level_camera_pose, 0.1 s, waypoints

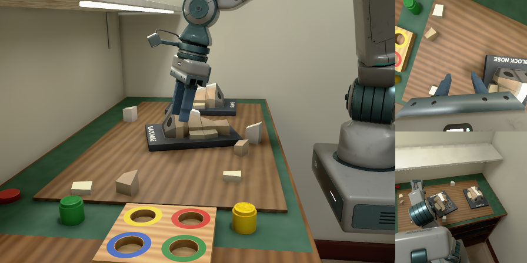R -40 201 782, -22 98 -4, -35 -4 94, 48. Base. Camera 334, 0 30 95, 100 0 0
R490550446478598496465496594048 B500500500

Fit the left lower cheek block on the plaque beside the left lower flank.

R502559438487599497427492568048
